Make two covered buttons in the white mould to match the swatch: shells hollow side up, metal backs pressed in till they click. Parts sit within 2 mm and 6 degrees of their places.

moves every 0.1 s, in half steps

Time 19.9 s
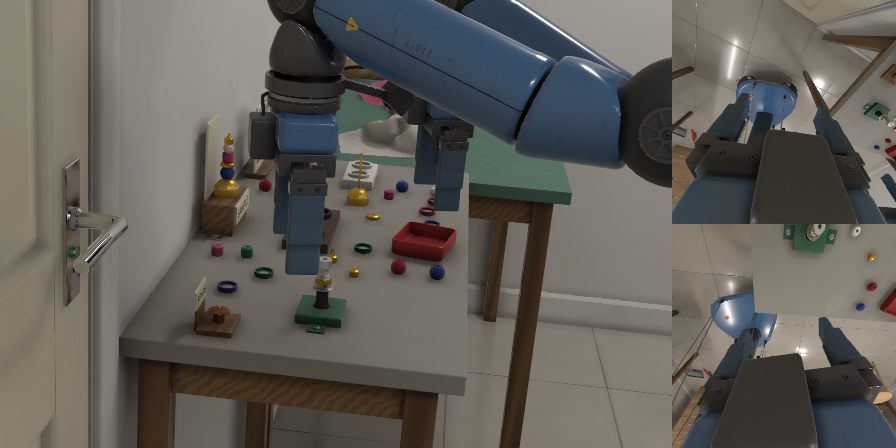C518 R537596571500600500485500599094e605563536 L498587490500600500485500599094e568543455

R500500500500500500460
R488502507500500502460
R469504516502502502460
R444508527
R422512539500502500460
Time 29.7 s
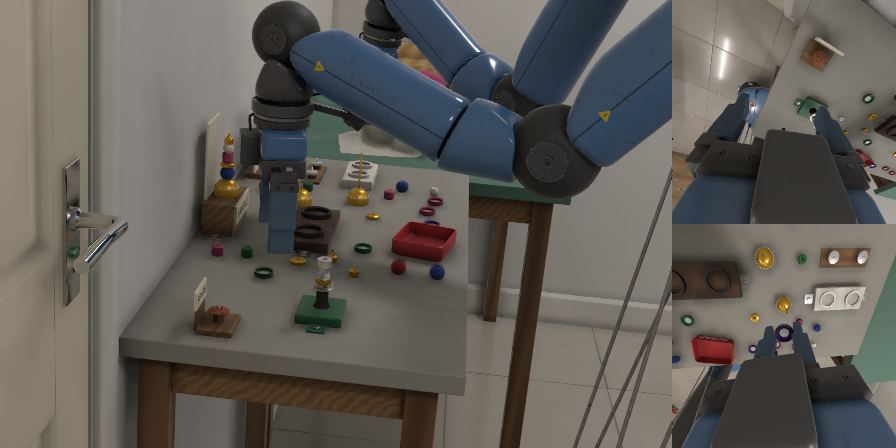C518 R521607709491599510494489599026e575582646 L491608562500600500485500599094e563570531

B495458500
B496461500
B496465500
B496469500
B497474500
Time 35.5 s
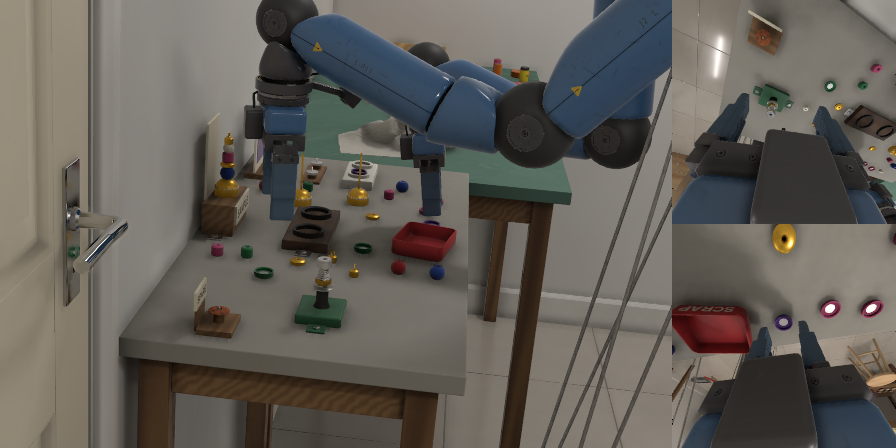C518 R550636682514599498511500599041e608590640 L490608588500600500485500599094e562570560

R500512500500500500496
R500526498
R502528498
R502524498
R502514498
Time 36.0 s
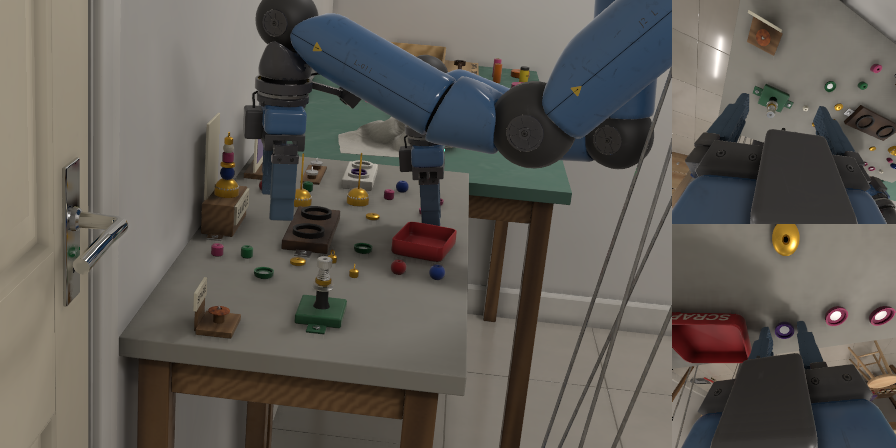C518 R550642682514599498511500599037e608590640 L490608588500600500485500599094e562570560

hold
hold
R500498500500500500486
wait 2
R500500500
hold
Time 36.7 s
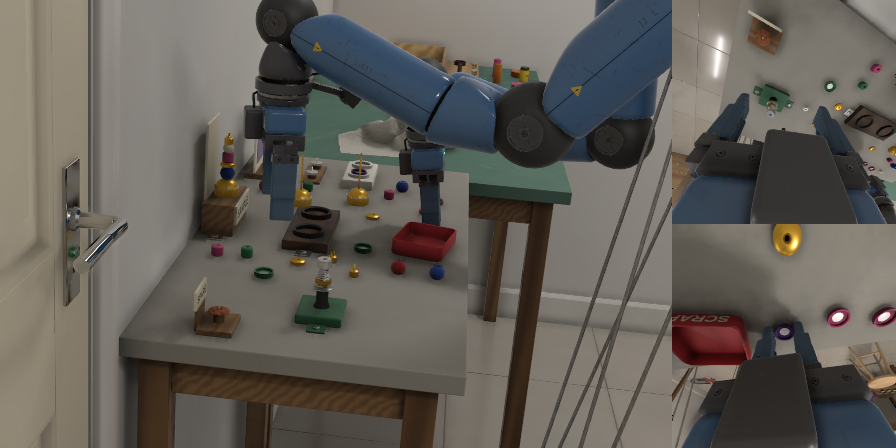C518 R550642682514599498511500599027e609590640 L490608588500600500485500599094e562570560

hold
hold
R500500502500500500496
hold
R500500500
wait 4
R502500498
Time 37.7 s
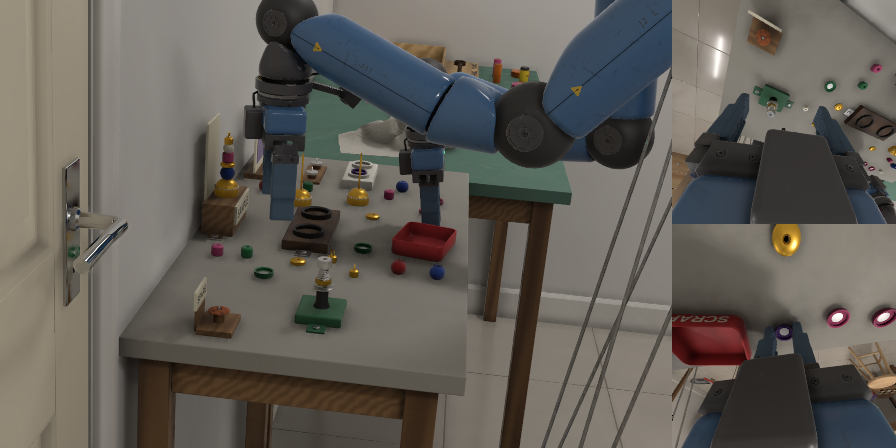C518 R550642682514599498511500599026e608590640 L490608588500600500485500599094e562570560

hold
hold
R500500500
hold
R500488500
R500466500
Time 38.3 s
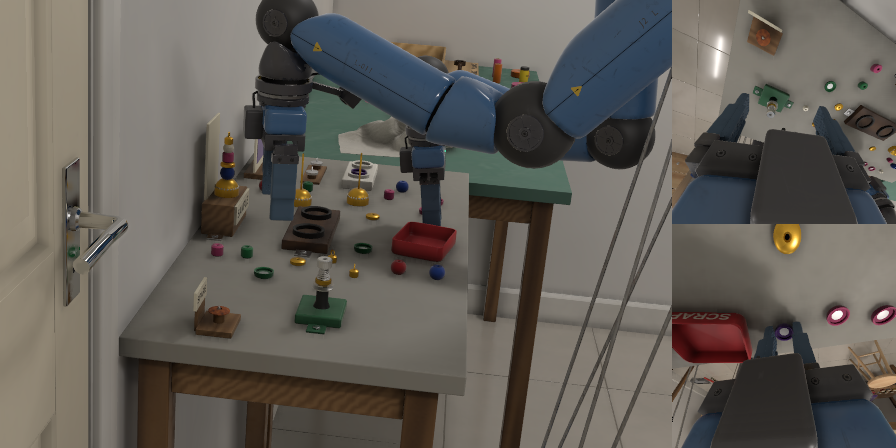C518 R550640682514599498511500599026e609590640 L490608588500600500485500599094e562570560

R495446512504500504500
R486436531509500510500
R476448560507500510500
R465478592
R459500613500500496500
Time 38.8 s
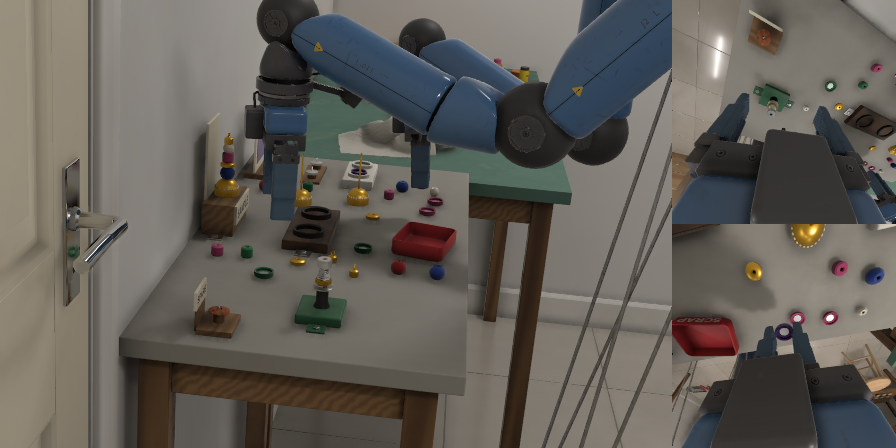C518 R544629697509600502511497599026e600590645 L490608588500600500485500599094e562570560

R455506619498500492500
R457504617496500494500
R457502615496500496500
R457502615498500496500
R457502617
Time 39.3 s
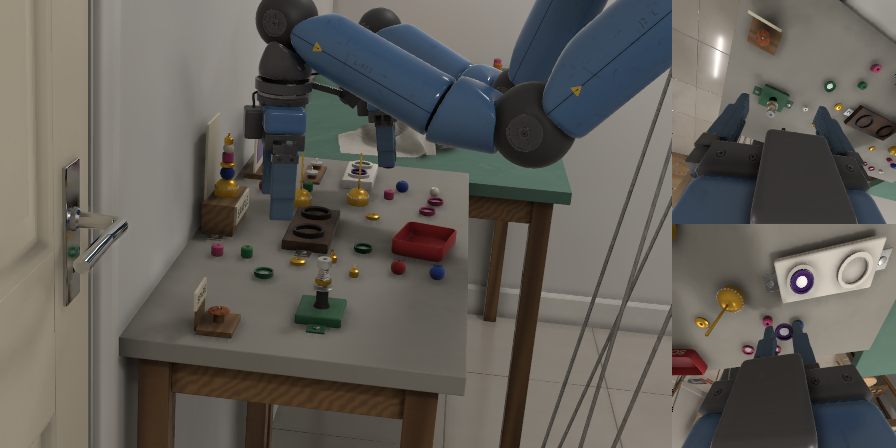C518 R532630729514599498512501599026e578585669 L490608588500600500485500599094e562570560

R459504611
R462504598
R469504578
R477502555
R488500531
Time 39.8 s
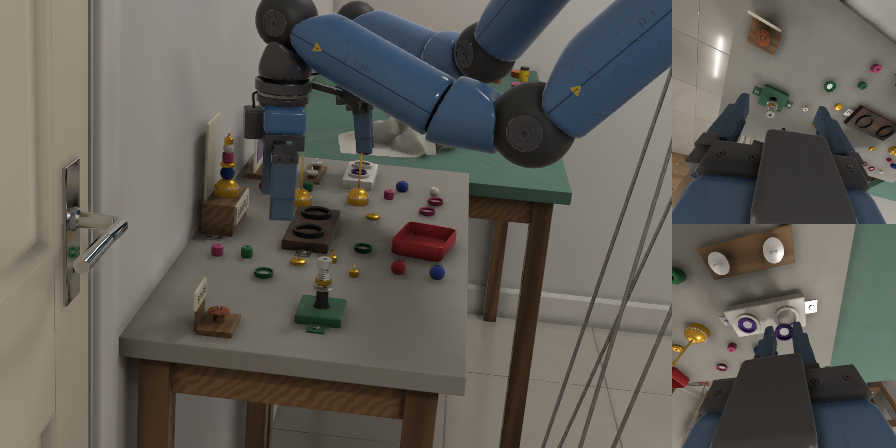C518 R523631751514599498512501599026e565572689 L490608588500600500485500599094e562570560

hold
hold
R500500500
hold
R500500500
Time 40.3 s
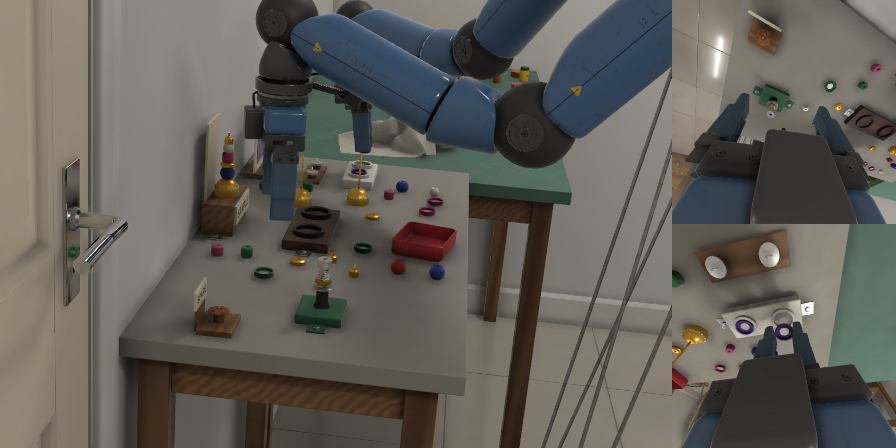C518 R523631752514599498512500599026e564571690 L490608588500600500485500599094e562570560

R500504498
R500512498
R500518500
R500520500
R500520500
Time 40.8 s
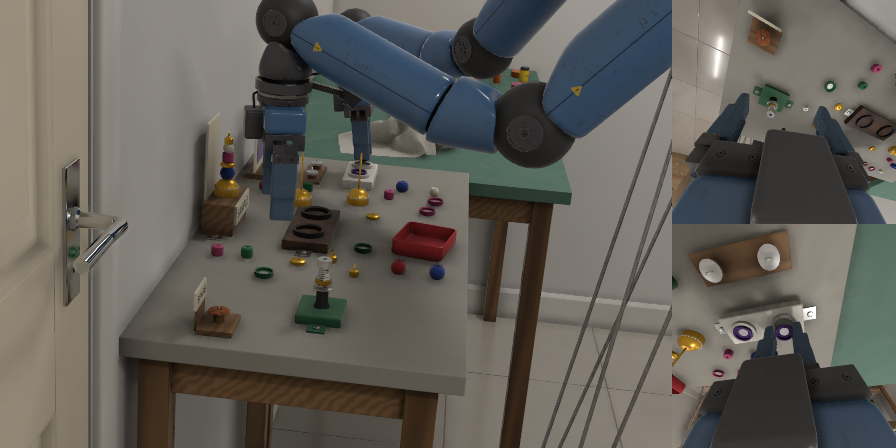C518 R523635752514599498512500599026e564570690 L490608588500600500485500599094e562570560

R500518500
R500512500500500500510
R500504500500500500508
hold
hold
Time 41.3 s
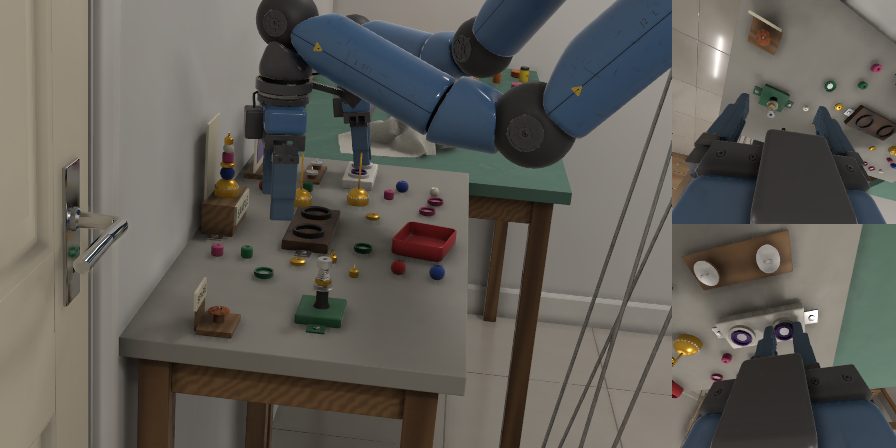C518 R523637752514599498511500599033e564570691 L490608588500600500485500599094e562570560

hold
hold
hold
hold
R500480500
R492464500500500502500
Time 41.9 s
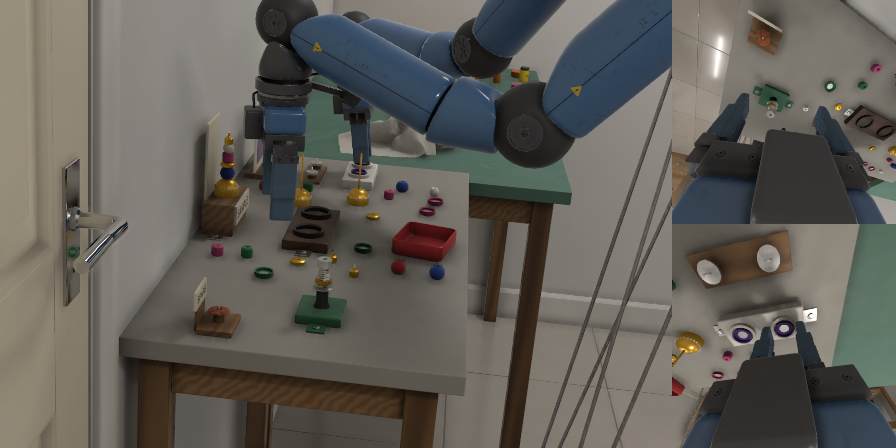C518 R523635752514599498512500599034e564570690 L490608588500600500485500599094e562570560

R460468504500500508500
R426484508503500514500
R415494511503500516500
R420500509501500516500
R444508507501498512500
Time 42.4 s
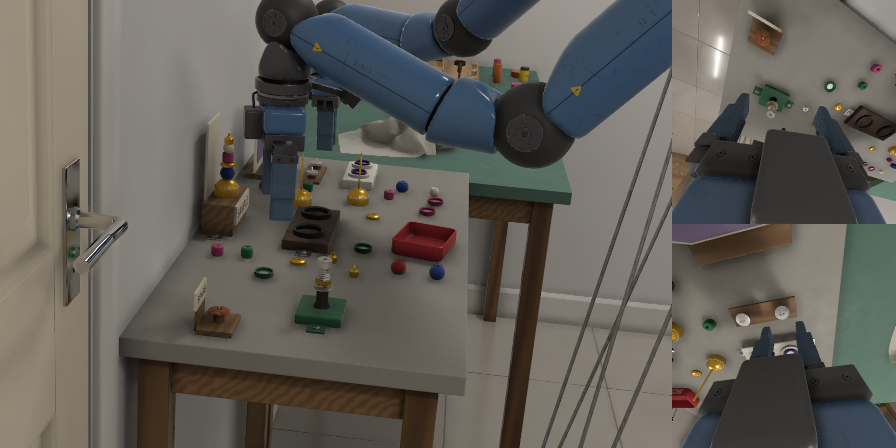C518 R504632754502600500511500599034e556563695 L490608588500600500485500599094e562570560

R472516504
R492510500
R498502500
hold
hold
